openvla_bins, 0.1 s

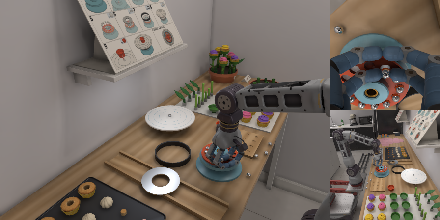R 203 187 894, 2 88 47, -90 22 -37, 0, tips 19 -10 128, 18 5 127, -18 14 130, -18 -13 131. Camera 652, -2 -88 -47

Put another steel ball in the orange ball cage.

128 129 128 128 128 128 0 128 128 128 128 128 128 128 128 128 128 128 128
